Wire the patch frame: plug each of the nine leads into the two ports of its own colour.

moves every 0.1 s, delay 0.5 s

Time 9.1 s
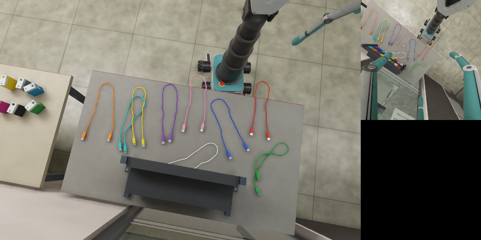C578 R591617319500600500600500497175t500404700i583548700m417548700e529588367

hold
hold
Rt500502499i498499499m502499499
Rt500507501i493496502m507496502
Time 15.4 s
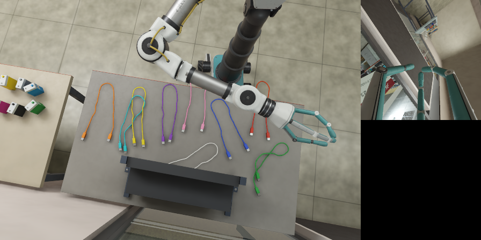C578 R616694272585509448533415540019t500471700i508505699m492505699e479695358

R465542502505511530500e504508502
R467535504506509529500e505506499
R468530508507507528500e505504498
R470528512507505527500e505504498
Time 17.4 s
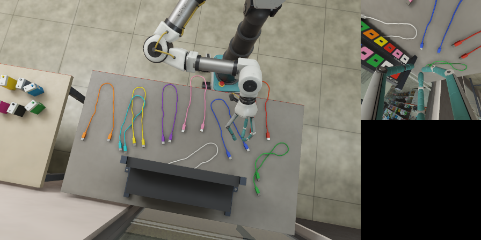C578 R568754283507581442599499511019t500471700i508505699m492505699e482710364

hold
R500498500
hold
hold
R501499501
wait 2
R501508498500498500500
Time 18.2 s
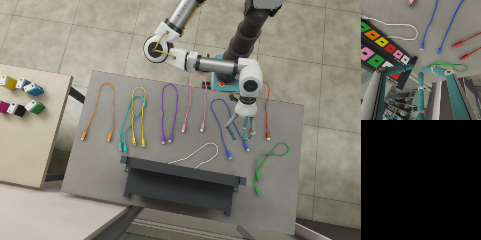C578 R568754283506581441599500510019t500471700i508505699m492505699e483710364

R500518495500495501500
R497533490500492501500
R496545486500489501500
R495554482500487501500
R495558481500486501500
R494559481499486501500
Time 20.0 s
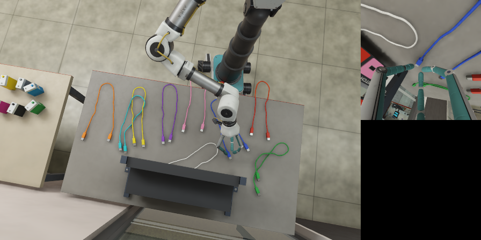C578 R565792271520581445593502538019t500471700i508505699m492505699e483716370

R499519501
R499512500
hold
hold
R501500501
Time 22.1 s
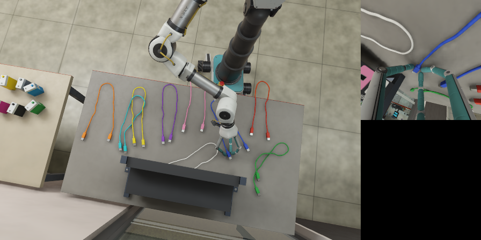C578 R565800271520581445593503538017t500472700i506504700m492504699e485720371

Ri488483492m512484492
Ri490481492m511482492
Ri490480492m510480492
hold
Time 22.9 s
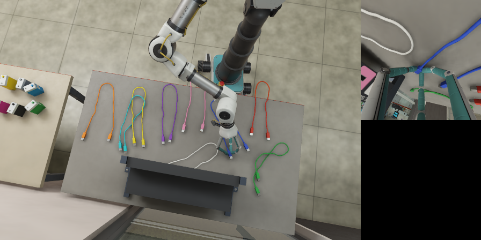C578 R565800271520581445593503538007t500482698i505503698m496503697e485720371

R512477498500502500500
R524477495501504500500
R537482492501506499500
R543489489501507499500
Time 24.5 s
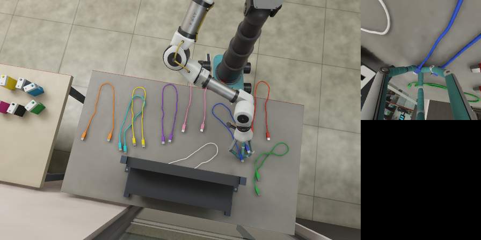C578 R580800266516581444596501529007t500480698i505502698m496502697e499725364

Rt500489500i503502500m497502500
Ri505503500m495503500
Rt500490499i506505500m493505500
Rt500496500i501502501m498502501
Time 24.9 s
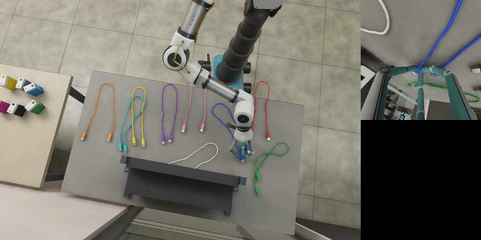C578 R580800266516581444596501529007t500480698i505502698m496502697e499724364

Rt500501501i498500501m501500502
Rt500503501i497499501
Rt500503501
Rm501500501
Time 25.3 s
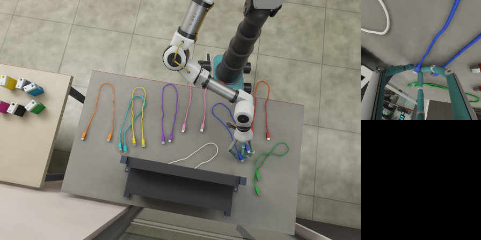C578 R580800266516581444596501529022t500469698i510504698m491504697e499724364

Ri500500501
hold
hold
hold
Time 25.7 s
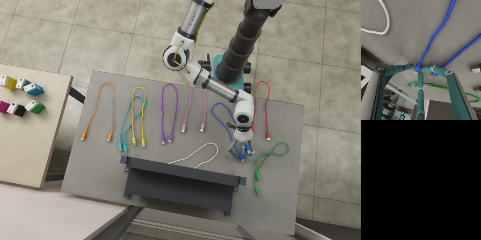C578 R580800266516581444596501529018t500471699i507504699m492504699e499724364

R502489501
R502478501501501500500
R501465501504504502500
R496460501507507504500
R483468503511511506500
R469482505514514507500
R457494507516515508500
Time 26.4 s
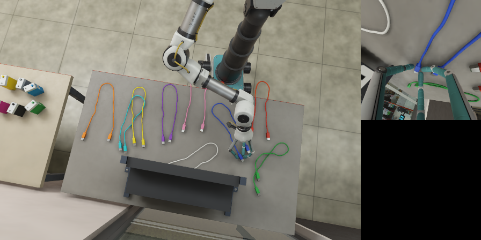C578 R580797266516581444596501528018t500471699i508504700m493504700e499723363

R452499508517515508500
R450500508517515507500
R450501508517516506500
R450501508517515505500
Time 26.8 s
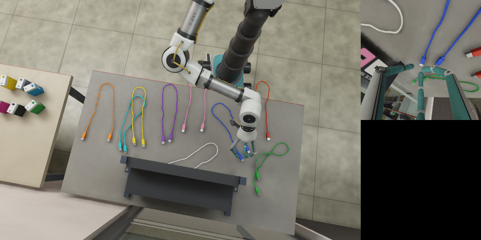C578 R575788267507587451598503519018t500471699i508504700m493504700e499718358

R451502507517514504500
R459507506515512502500
R469510504511509501500
R483510504507506501500
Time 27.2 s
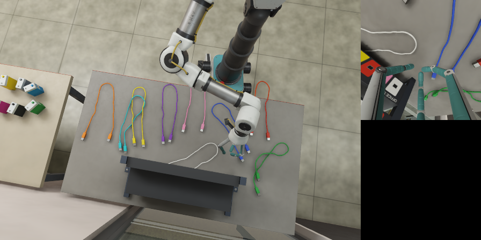C578 R558788271493595469600509503018t500471699i508504700m493504700e497714356

hold
hold
R501499501
hold
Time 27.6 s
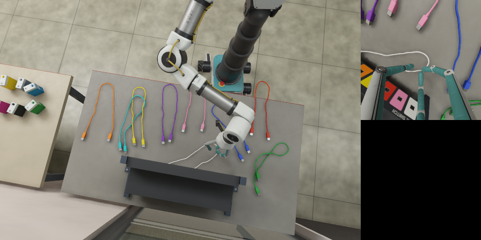C578 R543791274487598487599512490018t500471699i508504700m493504700e496712355

hold
R501508500499499500500
R501516500
R501522503499499500500
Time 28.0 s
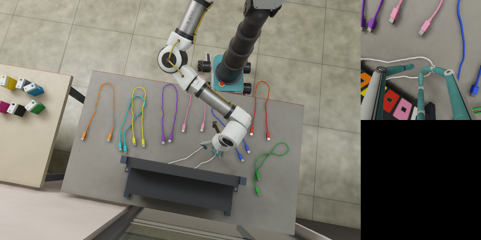C578 R541793274486598490598513488018t500471699i508504700m493504700e496712354

R502519507
R505513519e493505509
R507506532
R509501542
R509499547
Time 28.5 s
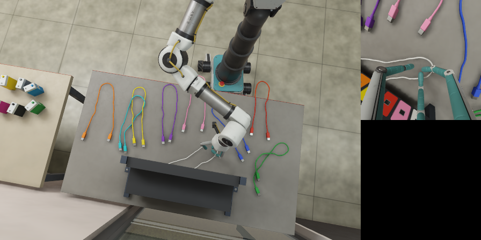C578 R541797274486598489599513489018t500471699i508504700m493504700e497713355

R510500549
R510500548
R511500548
R511499548
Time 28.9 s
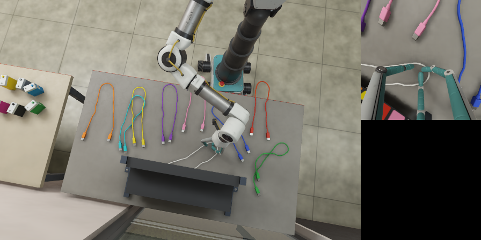C578 R543800282486598489599513489018t500471699i507504700m493504700e494715359

R511499549
R510499549
R510499548
R509498546
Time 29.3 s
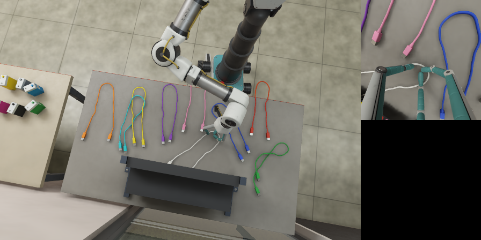C578 R546800297486598488599513489017t500471699i506503699m493504700e488718366

R508491534
R505482520
R502474505
R500472497
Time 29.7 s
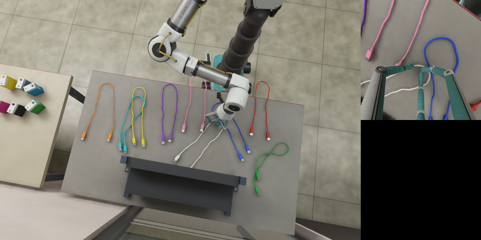C578 R549800313486598488599513489017t500471699i506504699m493504700e484720373

R500478496
hold
hold
hold
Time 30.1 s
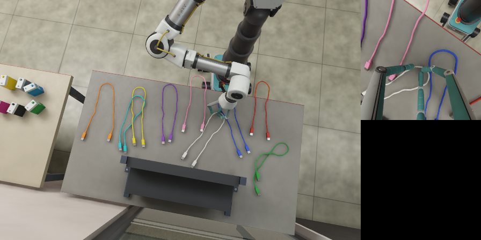C578 R550796321486598488599513489018t500471699i507504700m493504700e482721375

hold
R498499493498501500500
R494499484496503500500e496494498
R488499470492507500500
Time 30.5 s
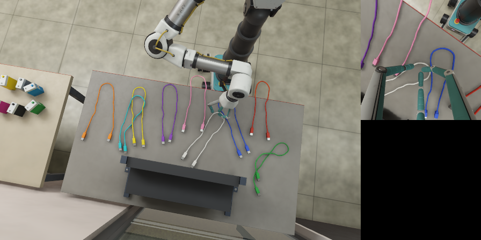C578 R550791320486598489599513489018t500471699i507504700m493504700e482719374

R483499459490509500500
R479499451488511501500
R478498446487511501500
R478499445486512501500
R477499444485512502500
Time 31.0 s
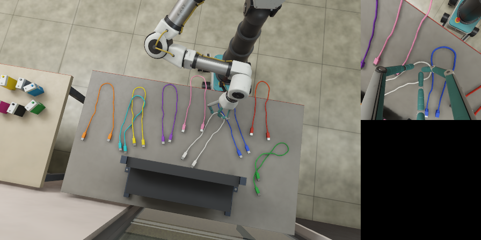C578 R549791317486598487598512487018t500471699i507504700m493504700e481718373

R477499444485512502500
R477499444485511503500
R477499444486511503500
R478499444486511503500
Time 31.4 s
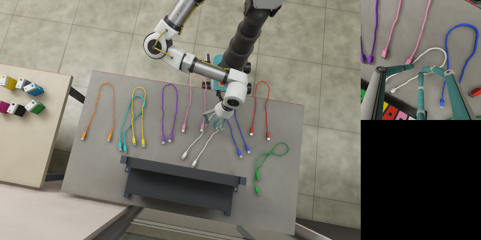C578 R542791300483596476596511474018t500471699i507504700m493504700e482717372

R478500445486511504500e516500485
R480501449487510504500
R484505460490508503500
R489509472492505502500
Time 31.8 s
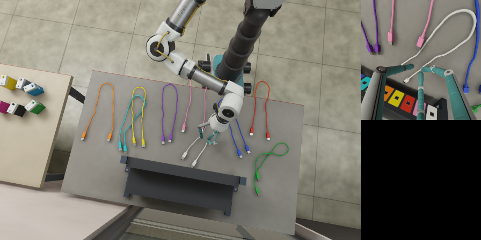C578 R534791281477591464591508460018t500471699i507504700m493504700e485718369

R494508485
R498505494497501501500
hold
hold
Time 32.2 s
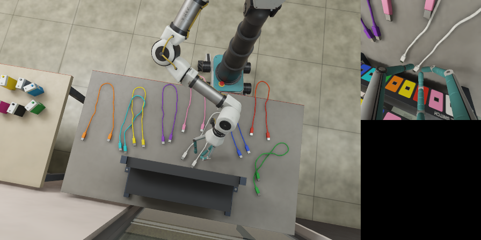C578 R526791262469584455585504448018t500471699i507504700m493504700e492718364

hold
R500507501
R500514502
R499519502
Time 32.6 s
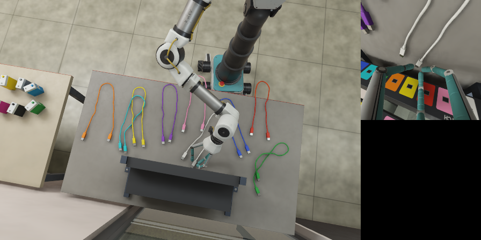C578 R523793256466581452584503445018t500471699i507504700m493504700e494719363

R499517502
R499511502
hold
hold
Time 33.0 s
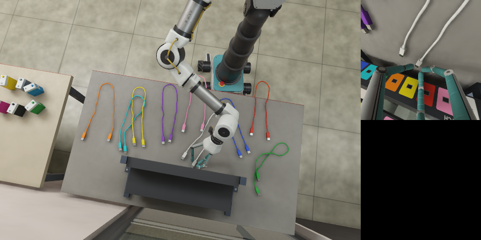C578 R523794256466581452584503445018t500471699i507504700m493504700e494720363

R500500501501500500500
Ri503501500
Ri505500501
Ri506500501
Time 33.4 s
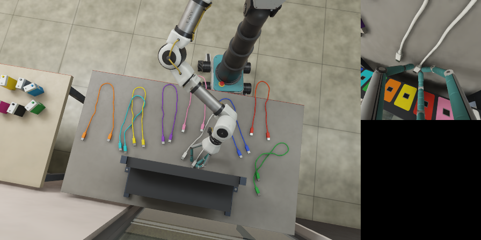C578 R523800257466581452584503445018t500471699i507504700m493504700e495722364

Ri508500502
R500500500499501500500i509500503
Ri510500503
Ri509501503
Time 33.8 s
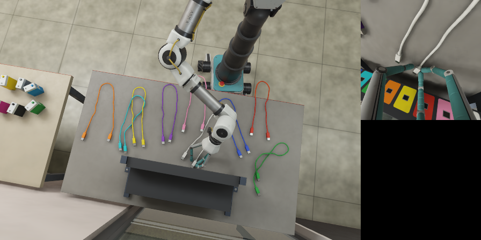C578 R523800257466581452584503445017t500471699i506504699m493504700e495722364

Ri509502504
Ri508502504
Ri507503503
Ri506504503
Rt500510500i505504501m507496496
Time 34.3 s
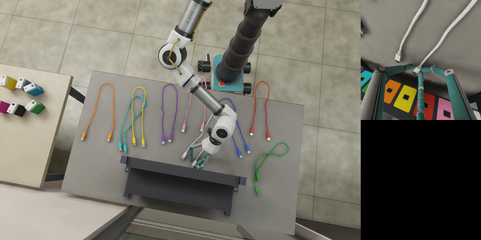C578 R523800256466581452583502445018t500471699i508504699m493504700e496722364

Rt500515497i503502500
R500501500t500518495i491495495
Rt500519494i487492493m506495497
Rt500519494i485489493m509491496
Rt500518494i486487493m511487495
Ri487485493m510485494
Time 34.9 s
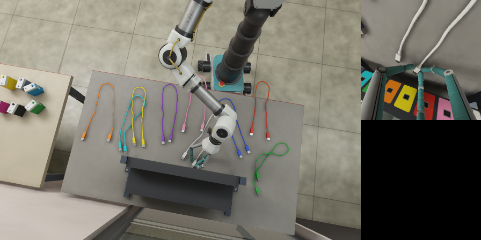C578 R522800257466581452583502444011t500477699i507504700m496503698e496722364

Ri488484493m510483493
Rt500518493i489483492m510481492
hold
hold
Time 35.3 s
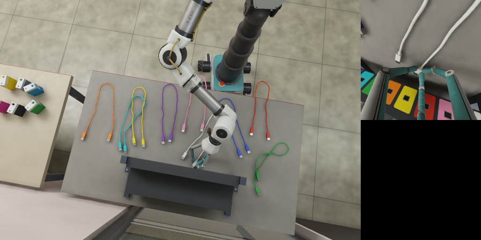C578 R522800256466581452583503444008t500483697i505506698m496505698e496722364

hold
R501492505
R503484510
R511476517500497500500
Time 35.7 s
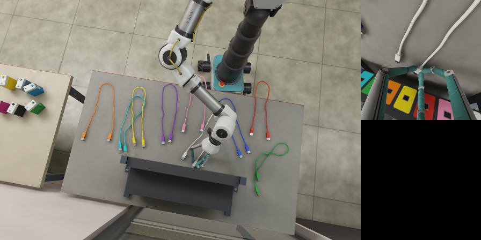C578 R522800256466581452583502444007t500481698i505503698m496503697e496722363

R521472521500494500500
R535473517500489500500
R546475509500484501500e498493495
R555477501500481501500
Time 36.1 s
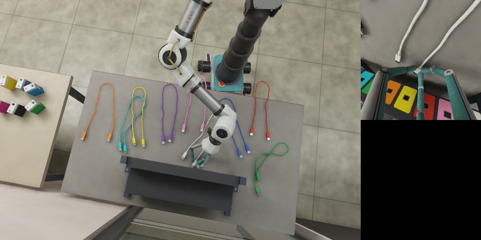C578 R522799257466581452583502444007t500480698i505502698m496502697e495721364

R559478498500479501500
R558479497500479500500
R553480496500480500500
R540485491500484500500
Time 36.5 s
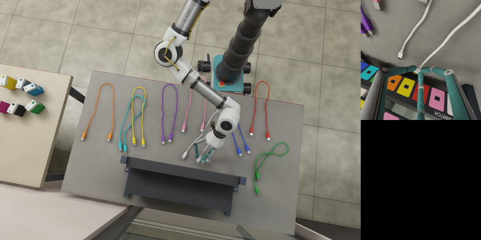C578 R531791262471581449588502453007t500480698i505502698m496502697e492720365

R527490487500489500500
R514495488
hold
hold
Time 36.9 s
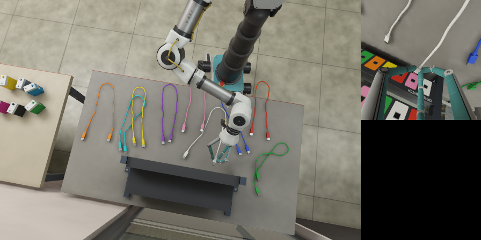C578 R550784261482581444597503474007t500480698i505502698m496502697e495718361

hold
hold
R500498495
R499497490
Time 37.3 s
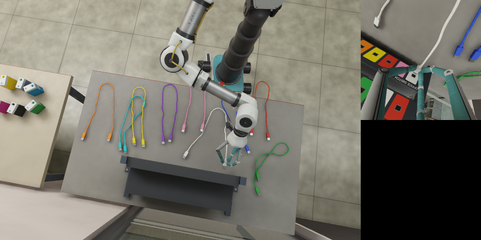C578 R558782257488581442599503484007t500480698i505502698m496502697e498717358

R499497487
R499498489
R499499491
R499498492
R500498494500499500500
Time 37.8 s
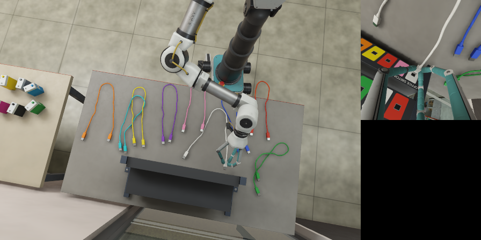C578 R558782256488581442599503484007t500480698i505502698m496502697e498717357

hold
hold
R500498499500500500500
hold
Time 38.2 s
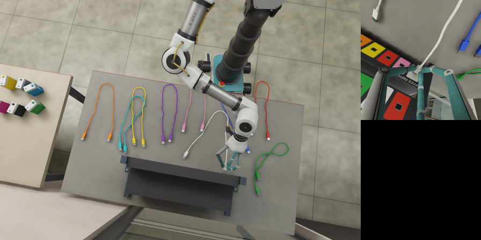C578 R557782252488581442599503484007t500480698i505502698m496502697e500716356

hold
R500499497
R499499494
R499498492
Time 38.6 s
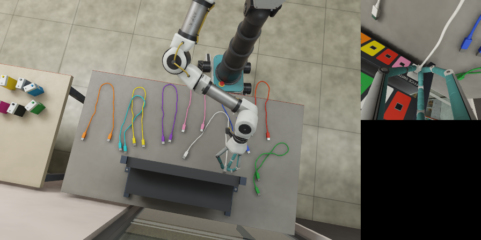C578 R557782251489581443599503485007t500480698i505502698m496502697e500716356

R499498490
hold
hold
R499498497
R500498500
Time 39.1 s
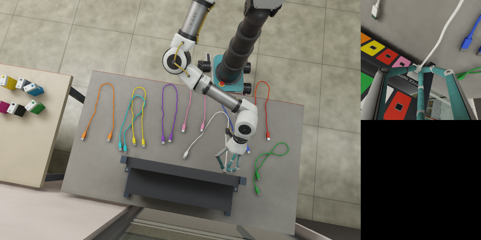C578 R557782251489581443599503484007t500480698i506502698m497502697e500716355

hold
hold
R500498500
hold
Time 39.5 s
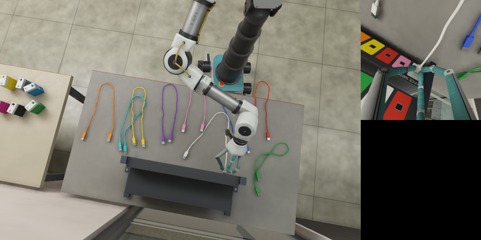C578 R557782250489581443599503484007t500480698i506502698m497501696e501716355

hold
Rt500492500i505503500m492505502
Rt500489500i509505500m487507503
Rt500488500i508505499m486508503
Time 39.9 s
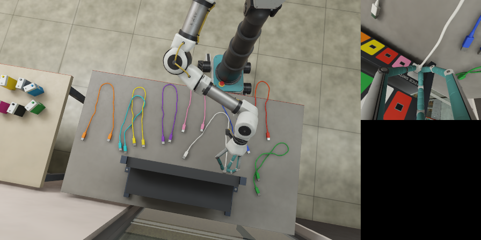C578 R557782250489581443599503484007t500480698i506502698m497501697e500716355

Ri504503500m493504502
Rt500500501i498499501m502499501
Rt500504501i496498502m506497501
Ri496498501m509495500
Rt500501501m504498500
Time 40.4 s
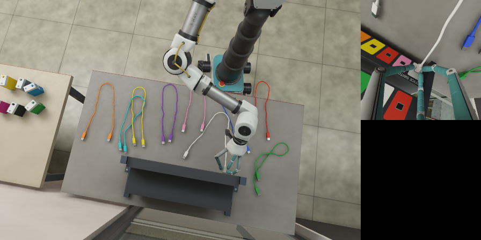C578 R556781249489581443599503484028t500469697i513506697m487507699e500716355

Rt500499501i499500501m500500499
Rm498501500
R501499501m498501500
hold
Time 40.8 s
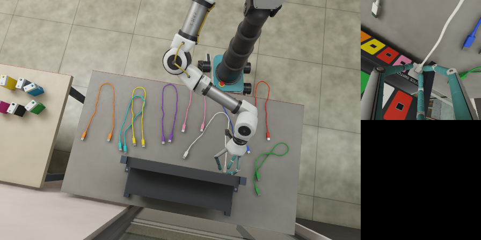C578 R556781249489581442599503484021t500470698i511505699m492505700e500716355

hold
R501500506t500499500i500501500
R502501511500501500500
R502502515
R502502515
R501501511500501501500e496500503
Re497499501
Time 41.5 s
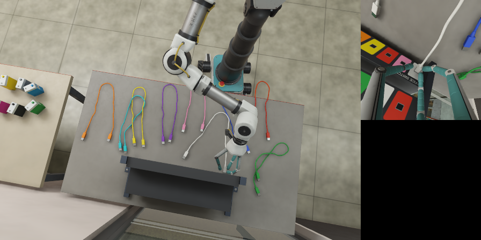C578 R556782249489581442599503484022t500469699i510505700m491505700e500716355

R501500503
hold
hold
hold
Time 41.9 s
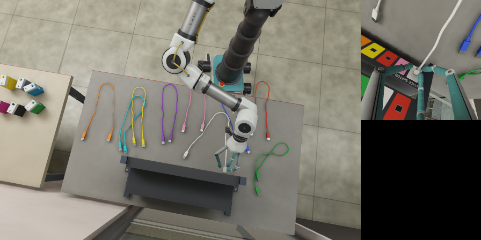C578 R557782253488581443599503484023t500469699i510506700m491505700e499717357

Rt500508501i491494496m510495496
Rt500509501
Rt500510500m510494496
Rt500512499
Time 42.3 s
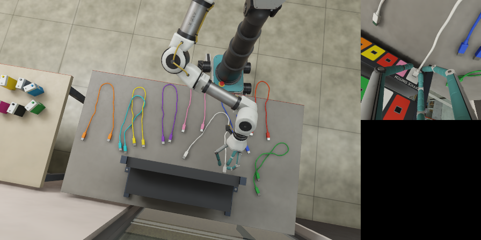C578 R557783254487581443598503483023t500469699i510506700m490506700e499717357

Rt500512499m505498498
Rt500512499i495500499
Rt500513498m504497498
hold
Rm507491496
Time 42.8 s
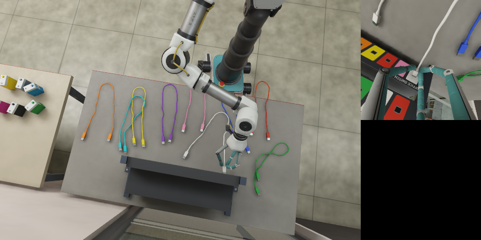C578 R557783254487581443598504483008t500479700i505501697m496502698e499717357

Rm511485494
Rm511482492
Rt500510497m511483493
Rm510481492
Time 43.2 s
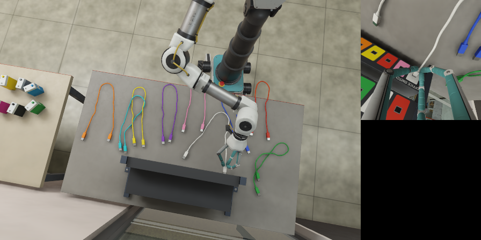C578 R557783255487581443598504483005t500487701i505503698m496506698e499717357

hold
R501499499
R501499497
R500498494
R499498490
R499497486
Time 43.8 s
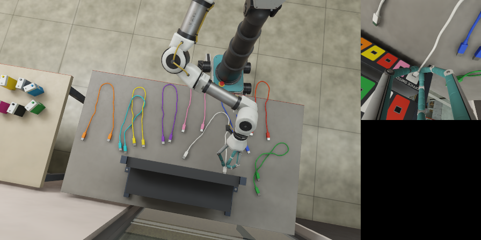C578 R557783255487581443598504483004t500486701i505502698m496505698e499717357

R498497483m505493497
R498497482m507490496
R498497482m508486495
R499497485m509483494
R499497490m508481493
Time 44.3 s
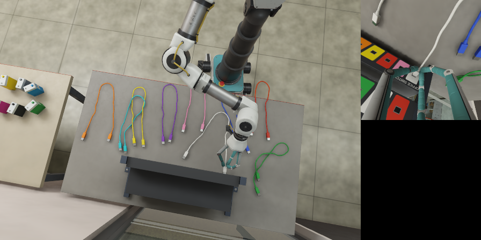C578 R557783254487581443598504483004t500485701i506501698m497504697e500717356

R500498493m508481493
R500500500m502495498
R500500501m504492497
Rm506489496
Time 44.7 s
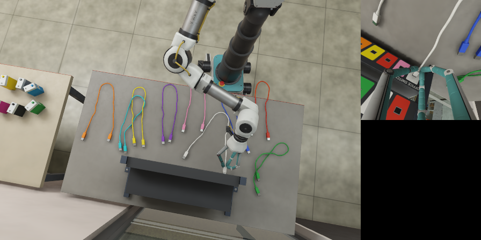C578 R557783253487582444598504482005t500486701i507501698m498504697e501716355

Rm504492498
hold
hold
R502500499t500492499i502502502m496498502
